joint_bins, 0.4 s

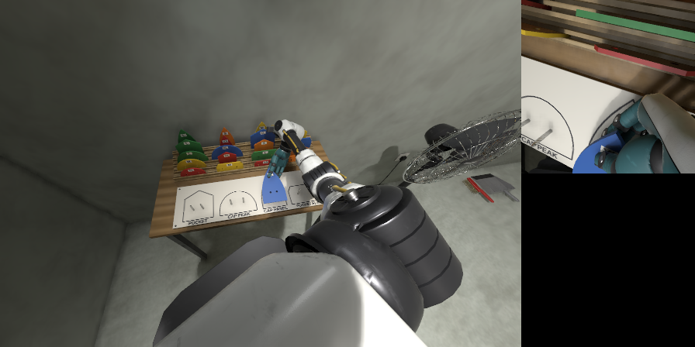R joints 26 33 56 64 -108 38, 386 -349 70, -48 84 -25, 37 -6 -93, 0, tips 15 41 124, 21 55 125, 4 53 125, -13 51 121, -27 55 109. Torso joints 427. Base. Head -37 55. Camera 52 -49 727, 46 -34 -82, -60 -80 0

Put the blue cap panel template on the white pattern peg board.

121 128 133 127 140 123 0 128 128 128 128 128 128 128 128 128 128 128 128 128 128 128 128 128 128 128 128 128
